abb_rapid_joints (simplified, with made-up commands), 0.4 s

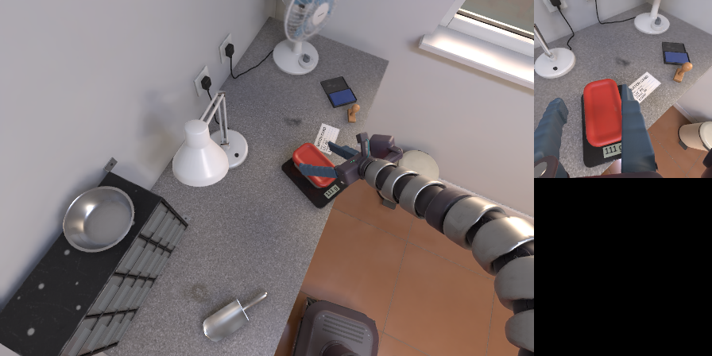R joints -67 20 36 17 85 3 33, 688 419 1054, 55 53 -65, 76 -64 13, 116. Torso joints 395. Camera 177 525 1874, 38 7 -92, 30 -95 5
MoveAbsJ [-66.5,19.6,36.1,16.9,85.2,3.2,32.6], v10, fine, tool0;
g_MoveTo 115.7;
Set_torso [395.3];

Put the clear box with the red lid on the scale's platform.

MoveAbsJ [-63.3,16.2,38.2,18.7,91.0,1.0,17.9], v100, fine, tool0;
Set_torso [387.8];
